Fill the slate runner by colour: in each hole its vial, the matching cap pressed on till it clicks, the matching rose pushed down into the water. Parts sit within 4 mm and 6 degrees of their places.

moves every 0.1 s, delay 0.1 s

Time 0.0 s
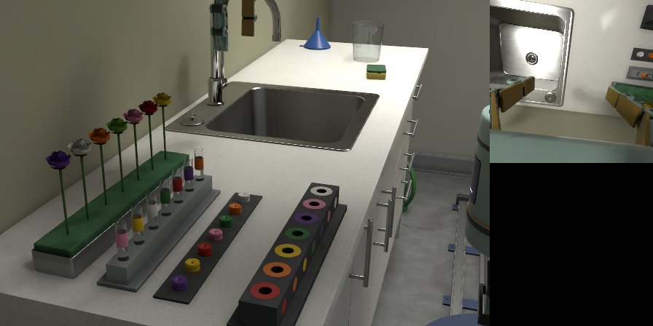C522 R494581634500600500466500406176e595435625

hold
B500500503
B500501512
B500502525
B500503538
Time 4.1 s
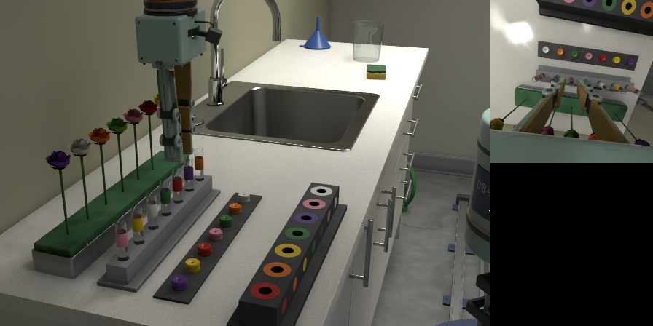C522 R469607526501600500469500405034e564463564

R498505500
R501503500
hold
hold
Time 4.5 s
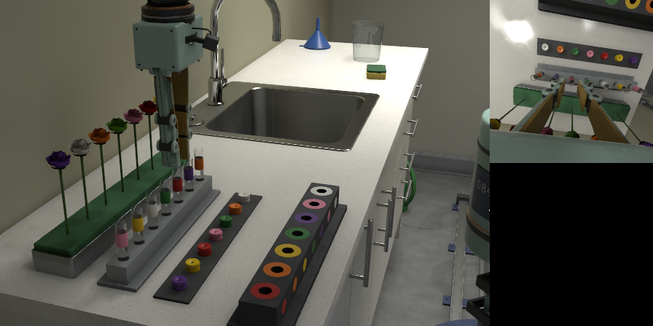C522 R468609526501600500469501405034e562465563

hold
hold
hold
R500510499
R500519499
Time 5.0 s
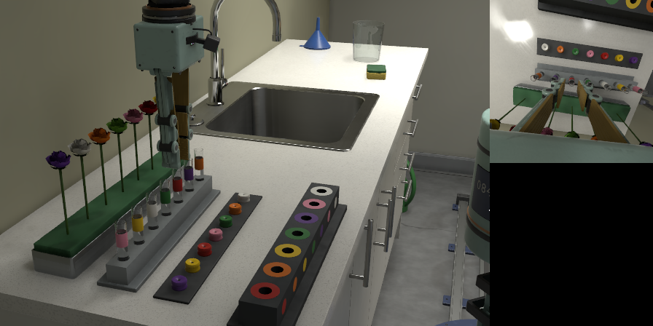C522 R468609526500600500469500405034e563465563

R500523499
R500517499
R500510499
R500506500
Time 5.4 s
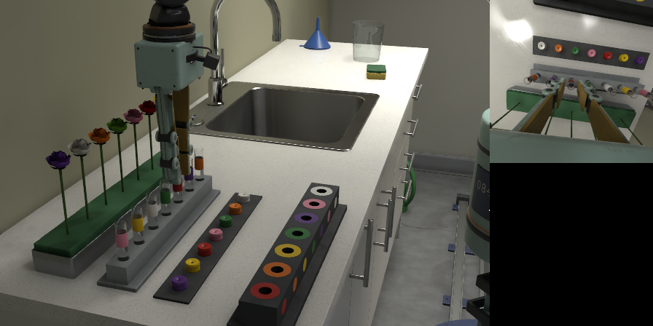C522 R468617526500600500469501405034e560468562

hold
hold
hold
R500500500500500500466
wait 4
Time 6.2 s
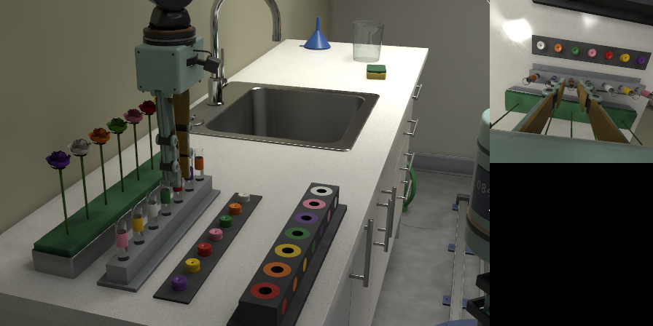C522 R468618526500600500469500405034e559469562

hold
hold
hold
hold
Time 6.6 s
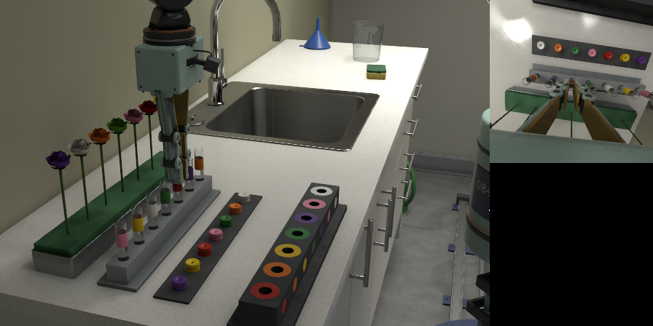C522 R468618526500600500469500405010e559469562

hold
R501489500
R501478500
R501466500
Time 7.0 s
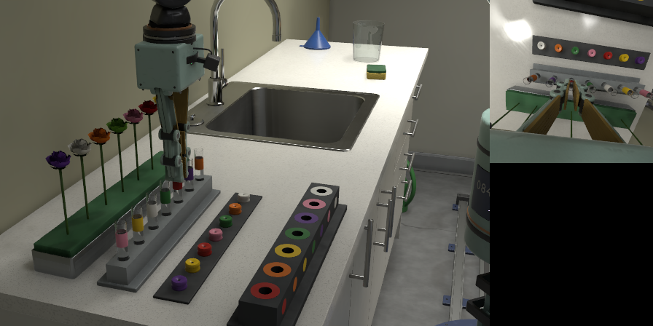C522 R468616526500600500469500405009e560468562

R501464497
R506469487
R511477475
R518488462
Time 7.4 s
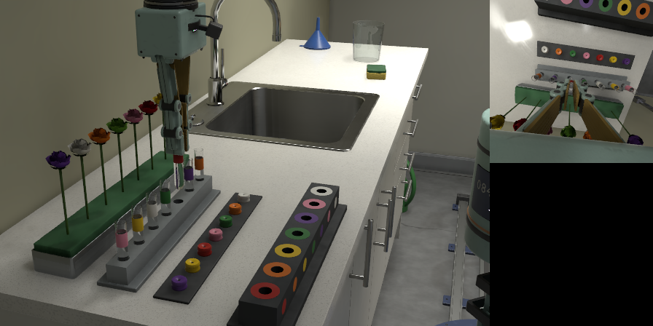C522 R470602522500600500469500405009e565462563

R522494454500501500500
R524498449
R525500449
R525502450
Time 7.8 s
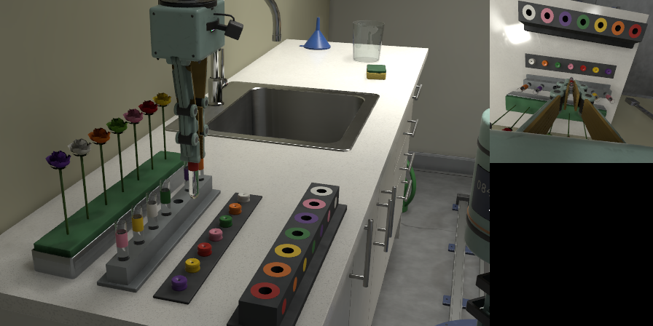C522 R479599503499600501468501405009e571461554

R524502450
R524501450
R524501450499501499500
R525501450
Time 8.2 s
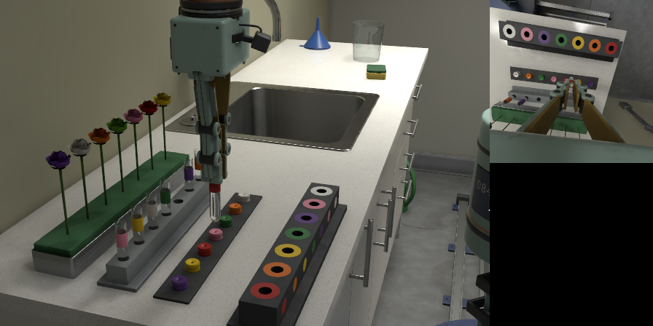C522 R489600482500600501468501405009e576463543

R524501450
R524502450
R524503450
R522504454
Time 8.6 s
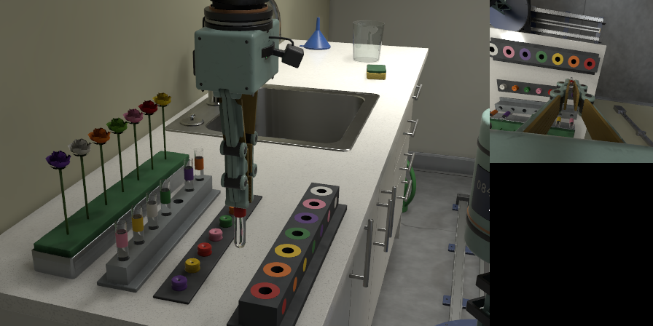C522 R499601461500600501467501406009e580466531

R519505461498501500500
R514506472
R508507482
R503505492
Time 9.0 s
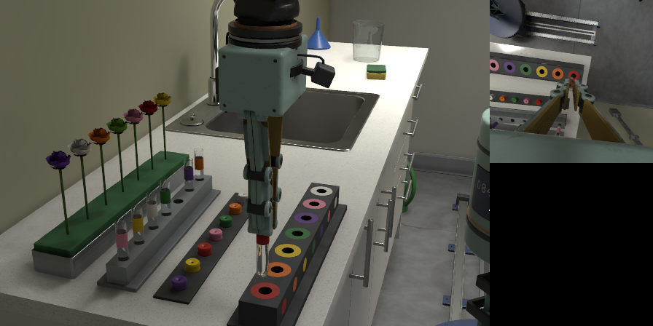C522 R506603447500600501466501406009e584470522

R501504498
R501503501
hold
hold
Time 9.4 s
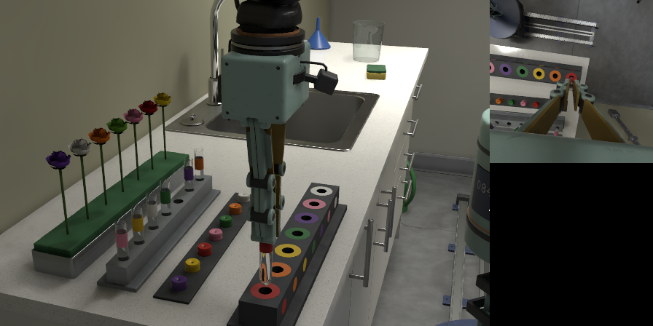C522 R507605446500600500466500406009e584471521

hold
R499506500
R499513500
R500522500
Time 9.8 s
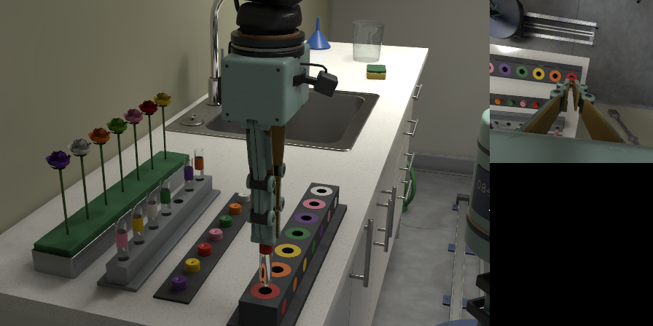C522 R507606446500600500466500406009e583471521

R500524501
R500523501
R500518500
R500511500
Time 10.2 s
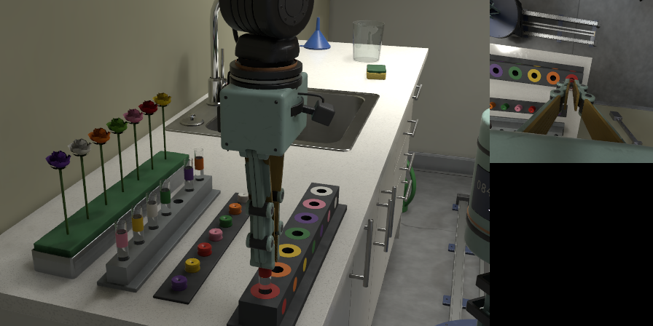C522 R506616446501600500466500406009e581475519

R500505500500500501524
hold
hold
hold
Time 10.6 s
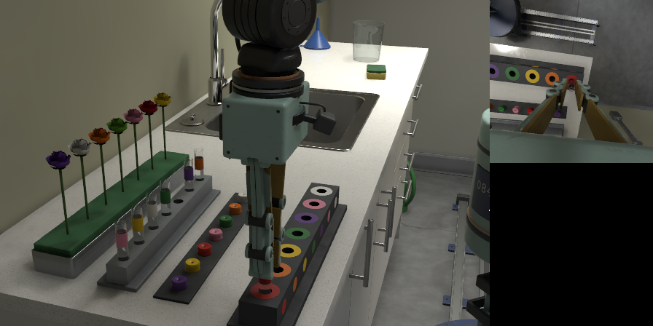C522 R506618446500600500466500406030e581476518

hold
hold
hold
R500489500
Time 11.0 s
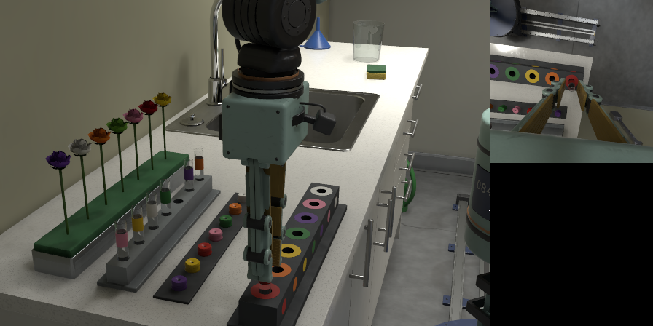C522 R506618446500600500466500406034e581476518

R500476500
R500459503
R498452508
R494460521
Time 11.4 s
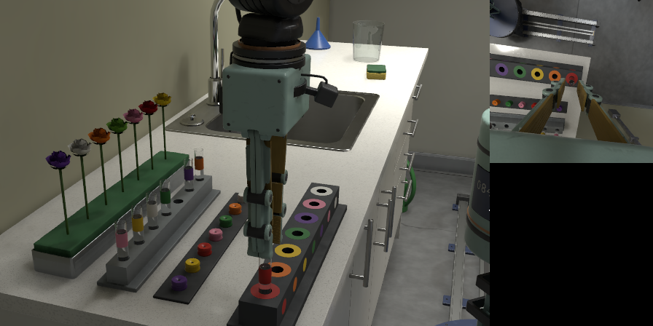C522 R506606446499600499466499406034e583472520

R490474535501499499500
R485492547
R484501553
R484505557
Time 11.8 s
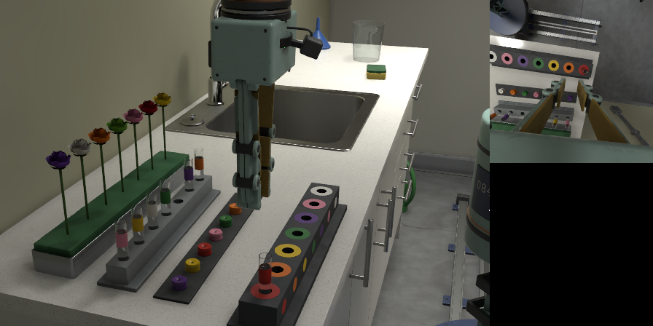C522 R502597462500600500467499406034e584463530

R484505557
R484505557
R483505557
R484505557501499500500
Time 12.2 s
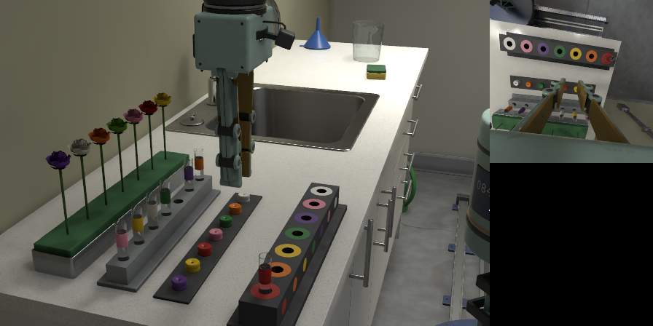C522 R495599485500600499467499405034e581458543

R484505556
R484505556
R484505556
R483505557
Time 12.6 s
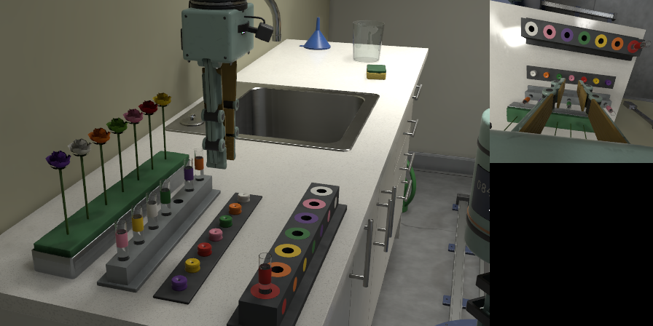C522 R489601509500600498468498405034e578455555

R484505557502499500500
R484505557
R484506556
R484507553
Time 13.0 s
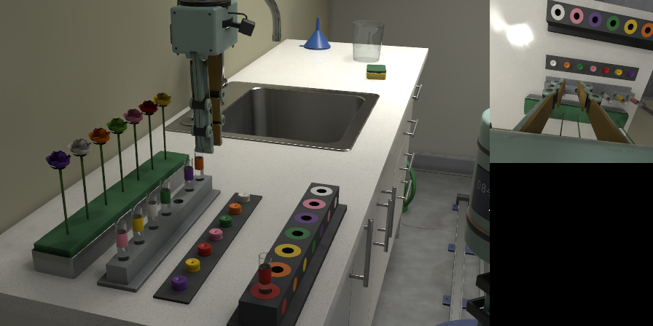C522 R482603533500600499469499405034e574453567

R486508548
R490508536
R494508522
R497508509
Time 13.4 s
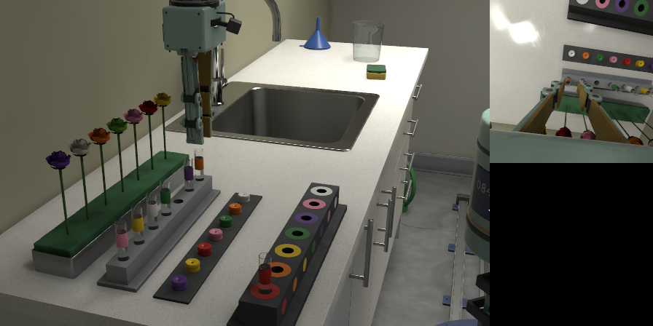C522 R477606551500600499469499405034e570454577

R499507503
R500504500
hold
hold
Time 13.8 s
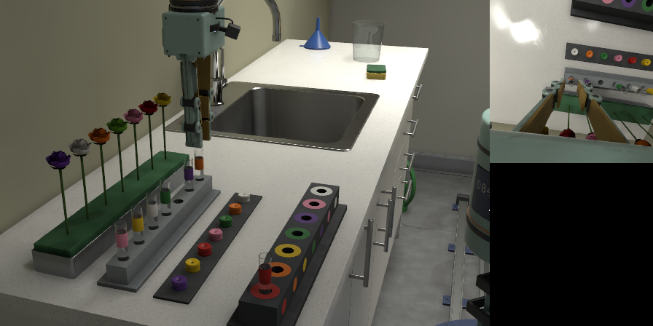C522 R477609552500600500469500405034e569455578

hold
R500511500
R500521500
R500524500
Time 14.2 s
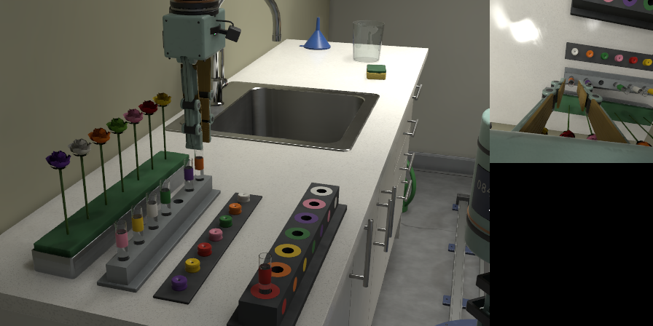C522 R477611552500600500469500405034e568455577

R500517499
R500510500
R500507500
hold
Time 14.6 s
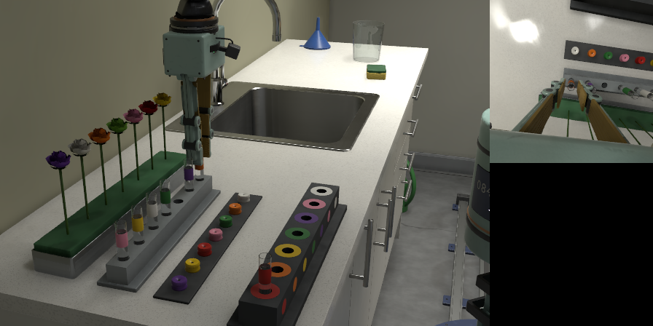C522 R476618552500600500469500405034e565459576

R500500500
hold
R500500500500500500466
hold
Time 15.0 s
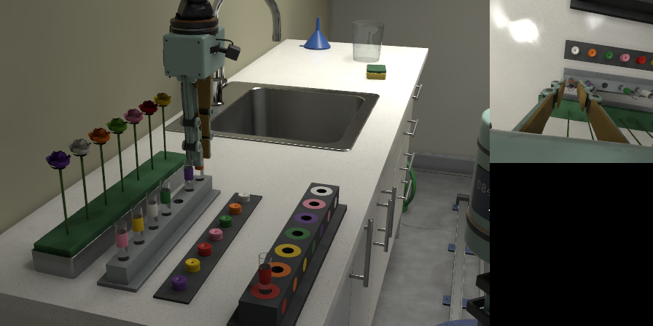C522 R477619552500600500469500405034e564459576

hold
hold
hold
hold
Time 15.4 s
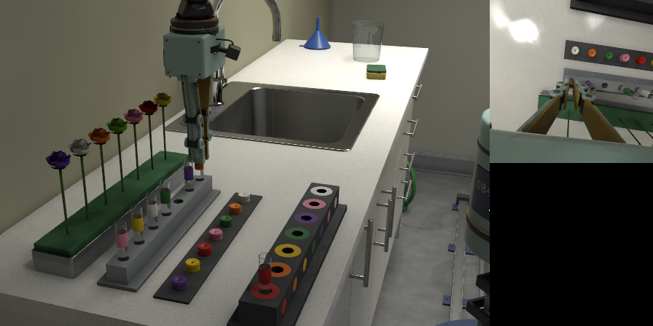C522 R477618552500600500469500405010e565459576

hold
hold
R500489500
R500476500
R501462499
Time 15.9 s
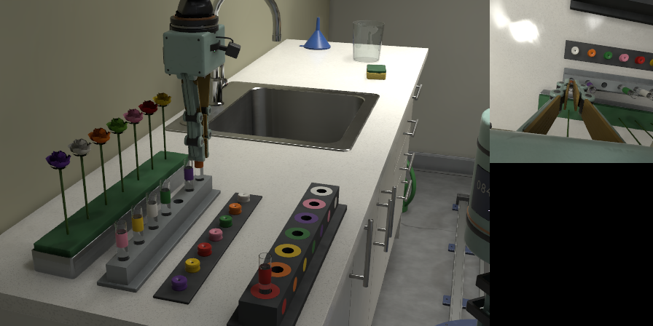C522 R477616552500600500469500405009e565458577

R502459495
R507466481
R513479465
R518492452
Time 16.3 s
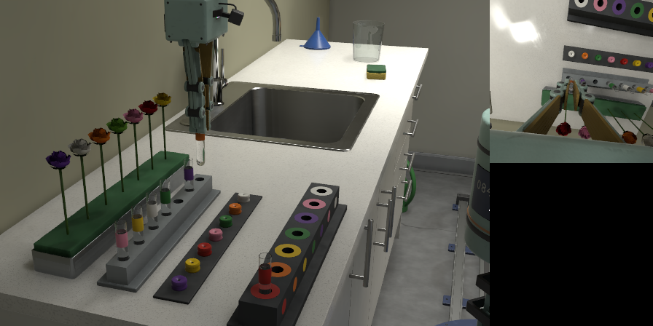C522 R479601547499600500469499405009e573452577

R520499447
R521502445
R521502445
R522501445
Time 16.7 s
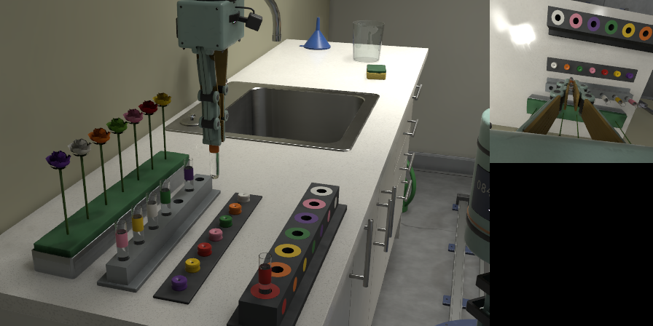C522 R487600525500600502469501405009e577451566

R522501445498501499500
R521501445
R521501445
R521501445
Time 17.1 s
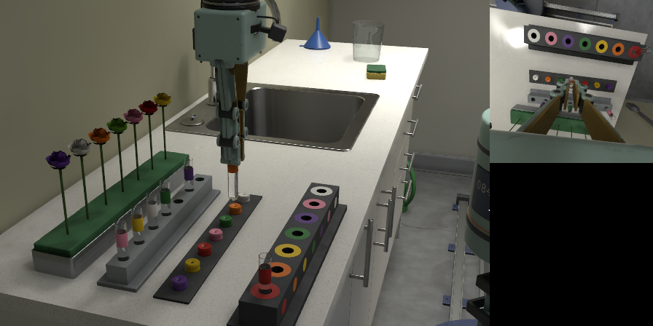C522 R496600502500600501468501405009e581453554

R521501445
R521502445499501500500
R521503445
R520503448
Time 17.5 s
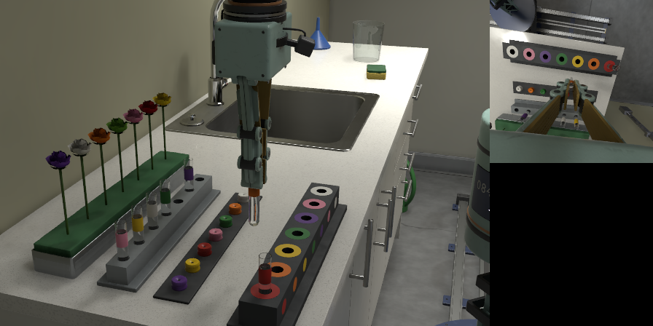C522 R504601479500600502467501406009e585456542

R518504453
R514506465
R508507477
R503506489
